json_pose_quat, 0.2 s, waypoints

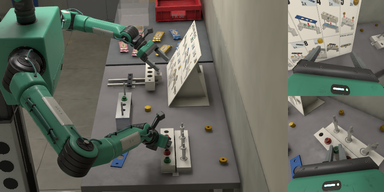R 565 -132 59, 45 61 -65, 80 -60 0, 16. L 557 370 159, 72 -34 -60, -43 -90 0, 102. Base. Camera 558 -1699 1195, -4 86 -51, 100 2 -5
{"right": {"position": [0.565, -0.132, 0.059], "rotation": [0.190, -0.812, -0.405, -0.375], "gripper": 0.016}, "left": {"position": [0.557, 0.370, 0.159], "rotation": [0.099, 0.874, -0.195, 0.434], "gripper": 0.102}, "base": [0.000, 0.000, 0.000]}

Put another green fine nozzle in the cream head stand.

{"right": {"position": [0.565, -0.132, 0.070], "gripper": 0.000}}
